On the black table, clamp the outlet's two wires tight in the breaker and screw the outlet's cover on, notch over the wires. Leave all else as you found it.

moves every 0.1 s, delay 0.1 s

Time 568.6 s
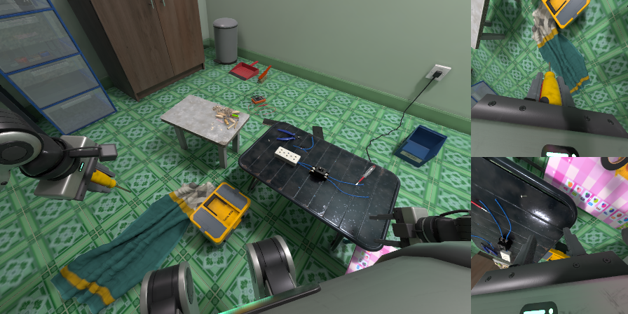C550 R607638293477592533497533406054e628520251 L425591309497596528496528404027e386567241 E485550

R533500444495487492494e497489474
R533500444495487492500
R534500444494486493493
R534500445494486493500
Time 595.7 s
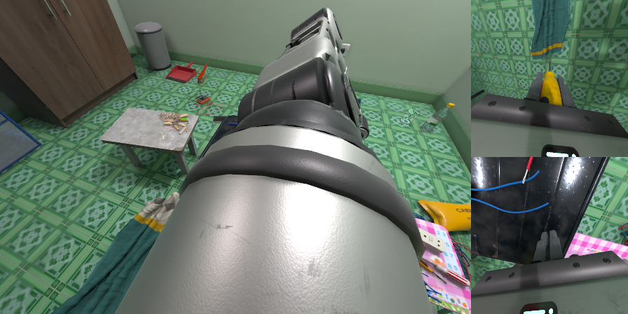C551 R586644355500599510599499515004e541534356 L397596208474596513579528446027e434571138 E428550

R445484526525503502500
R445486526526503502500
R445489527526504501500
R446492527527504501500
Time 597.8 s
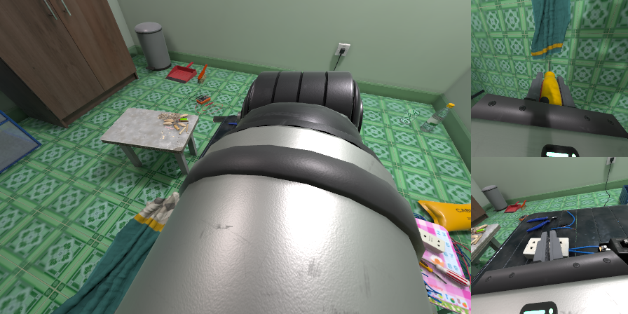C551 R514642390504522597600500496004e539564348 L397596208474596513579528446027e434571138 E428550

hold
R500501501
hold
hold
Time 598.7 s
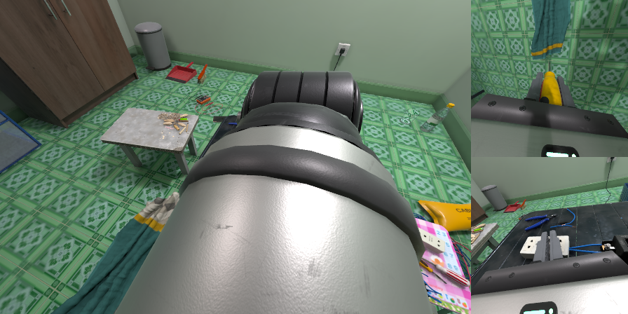C551 R514645391504523597600500496004e539566347 L397596208474596513579528446027e434571138 E428550

R500504500
R500504500
R500504499500501499500
R500504499
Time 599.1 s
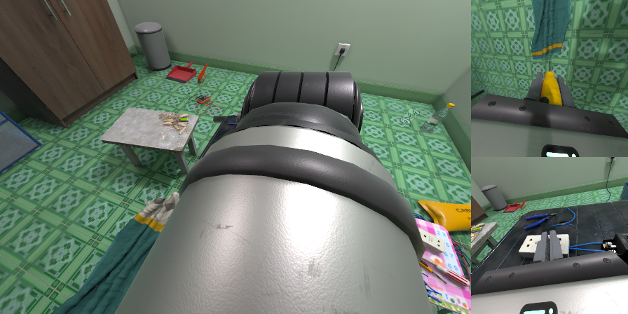C551 R514646391504522597600500496004e538568347 L397596208474596513579528446027e434571138 E428550

R500503500500500500500
hold
R500502499
hold
hold
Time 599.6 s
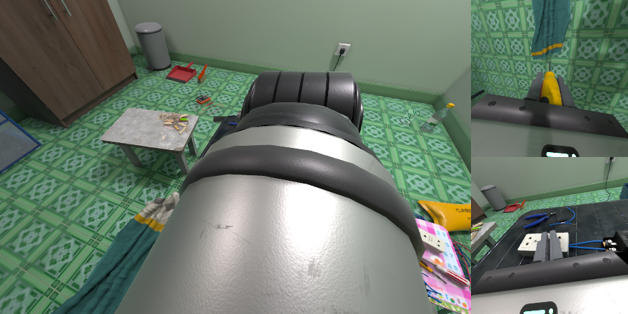C551 R514647391505522598600500495004e538569346 L397596208474596513579528446027e434571138 E428550

R500500500500500500500
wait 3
R500500500500500500510
R500500500500500500508
hold
hold
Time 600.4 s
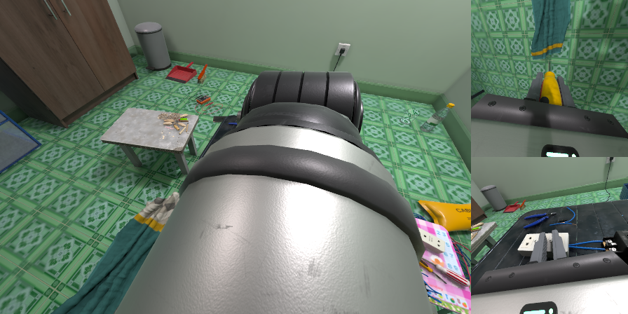C551 R514647391505521598600500495012e538569346 L397596208474596513579528446027e434571138 E428550

R500497499 L499500500
R500488496499500500500 L496501500
R495479490497500502503 L493501500500500499500
R483476482491502505500 L491502499499499498500
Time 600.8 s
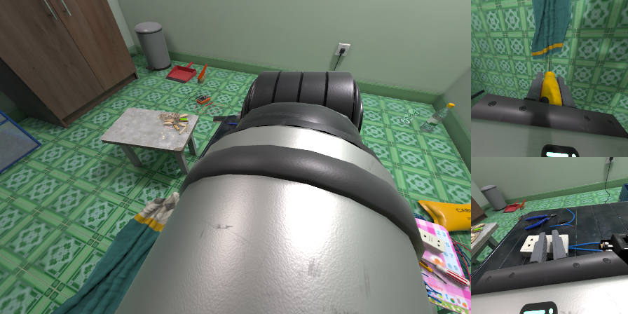C551 R514643390505523597600500495012e539567347 L396596208475596513579528446027e434571138 E428550

R472479474485503509500 L490503499499499498500
R462483468480504512500 L487504499499499498500
R455488464476505514500 L484504499499499498500
R452490463474505515500 L482505498499499497500
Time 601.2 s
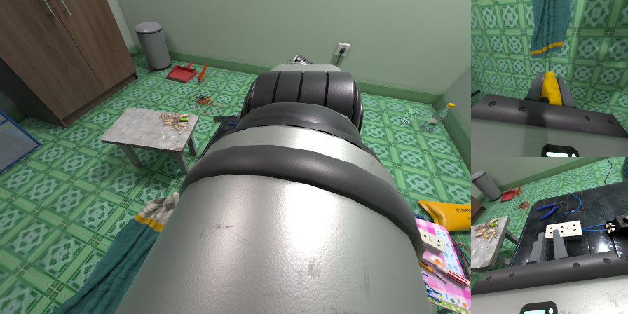C551 R500635377504548588598513488015e538555353 L391597208478597511581525446027e432571141 E428550

R452490462474505515504 L480505498499499497500
R452489461475505515500 L478505498498499497500
R452488461475505515500 L478506498498499497500
R451487461474505515500 L477506498498499497500
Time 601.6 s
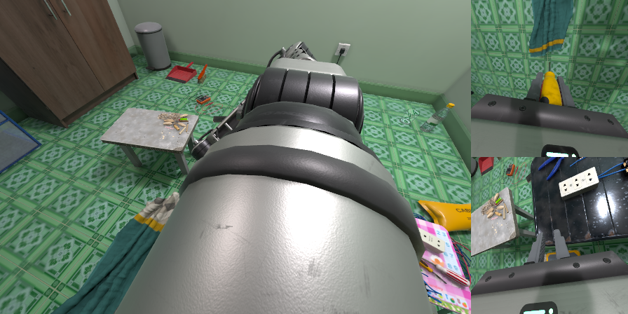C551 R481631362497575566593526475019e535550355 L383600207482598509583520447027e429570145 E428550

R451487461474505515503 L477506499499499497500
R451487461475505515500 L478506498499499497500
R450486460475505516500 L478505498498499497500
R450485460474505516500 L478505498498499497500
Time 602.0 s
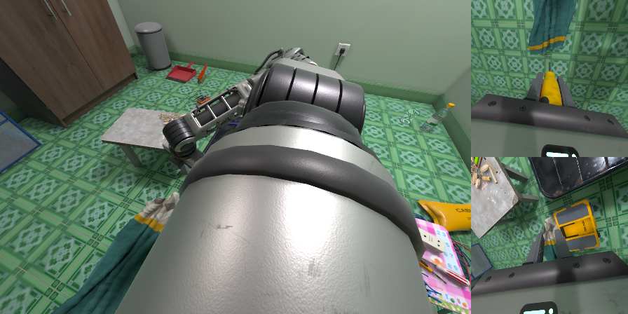C551 R457624342479593530582533453022e532552355 L371603206488599506584513448027e425569150 E428550

R451484461474505515503 L478506498498499497500
R451483461475505515500 L478506499499498497500
R451482460475505515500 L478505499499498497500
R450482461474505515500 L479505498498499497500
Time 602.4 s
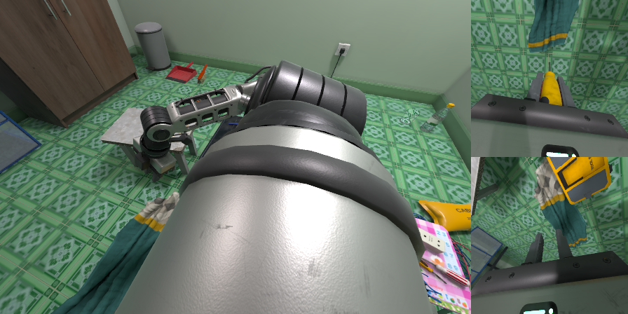C551 R435616324459591495570529435025e526561353 L361606205493600503586507450027e420567158 E428550

R450481462474505515503 L481505499498499497500
R451480462475505515500 L483504499499499498500
R453480463476505515500 L486503499499500499500
R455481465477504515500 L489503499499500499500
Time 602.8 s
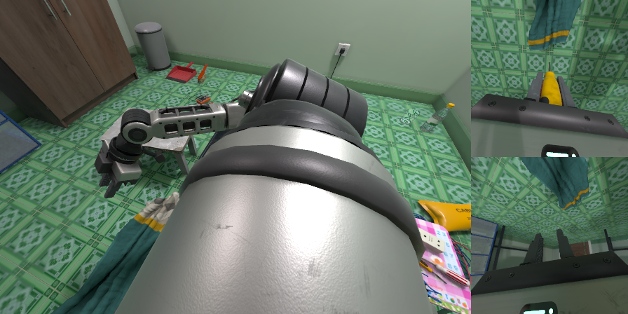C551 R415609309441575470561517422028e517574347 L354608205498600501587503451027e416563166 E428550

R460484470479504513500 L491502500499499499500
R470488478484503509500 L493501499500499499500
R481492486490502506500 L495500500500500499500
R492497493 L497500500
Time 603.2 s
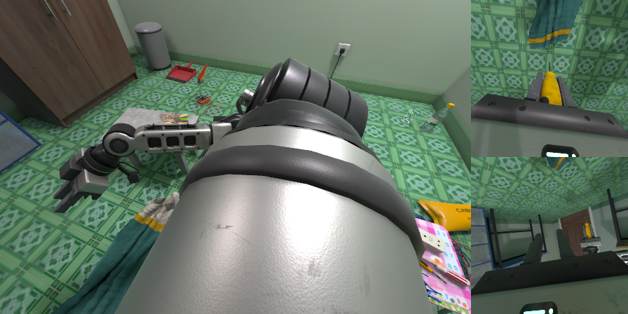C551 R397600295426549453554501416028e508584337 L350609204500600500587500452027e414560171 E428550

hold
R501501500500500500500
hold
hold
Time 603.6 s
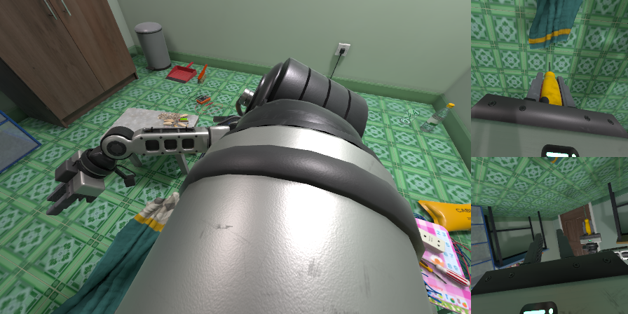C551 R396600294425546453554500416028e507586336 L349609204500600500587500451027e413559172 E428550

R500500500 B500500499
B500500495
B500500489
B500500483
B500500477
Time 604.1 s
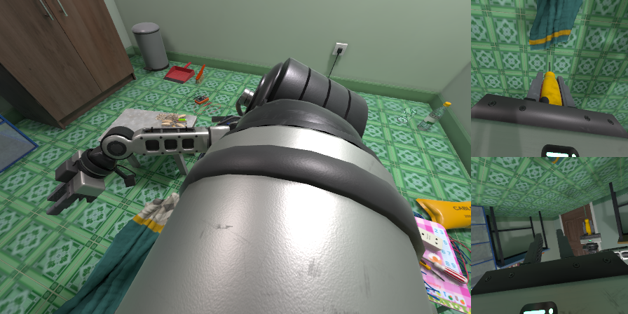C551 R396600294425547453554500416028e507586336 L349609204500600500587500451027e413559172 E428550

L500500501 B500500471
R500500501 B500500465
B500500459
B500500453
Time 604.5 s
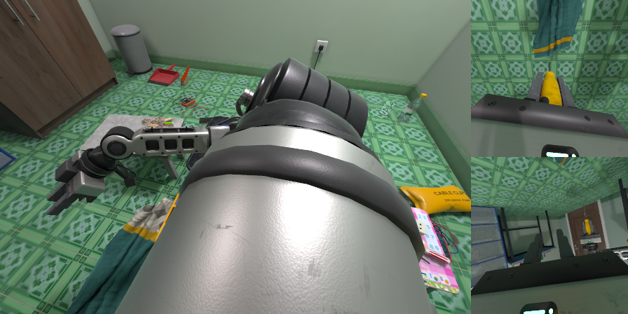C551 R396600294425546453554500416028e508585336 L349609204500600500587500451027e412559173 E428550

B500500448
R501500500 B500500444
L500500501 B500500440
R500500500500501500500 B500500435
